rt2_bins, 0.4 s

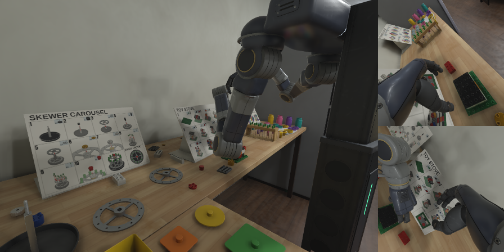R 456 -96 354, 0 0 -100, 68 74 0, 38, tips 15 20 125, 24 73 126, 6 73 126, -10 40 66, -22 39 59. L 394 -30 143, 2 -2 -100, -25 97 -2, 81, tips 15 1 124, 24 -95 126, 6 -95 125, -10 -40 66, -21 -39 59. Base. Camera -285 678 373, 83 -52 -21, -53 -85 2

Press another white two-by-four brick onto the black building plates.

0 128 128 128 128 128 128 154 128 128 128 128 128 128 128 128 128 128 128 128 128 128 128 161 179 175 129 128 142 61 128 125 128 128 130 128 128 130 128 128 128 128 128 128 128 128 128 128
